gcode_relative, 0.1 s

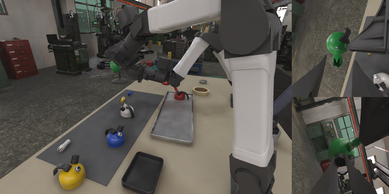R 579 23 181, 93 30 21, -18 -11 98, 18. L 555 56 240, 73 -33 -59, -67 -18 -72, 50. Camera 178 583 363, 41 -81 -43, -89 -46 1

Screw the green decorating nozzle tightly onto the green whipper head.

T1 G91 G1 X0.0 Y0.0 Z0.0 A0.0 B0.0 C0.0 S7.5
T2 G91 G1 X0.2 Y-0.1 Z0.5 A0.0 B0.0 C0.0 S33.0
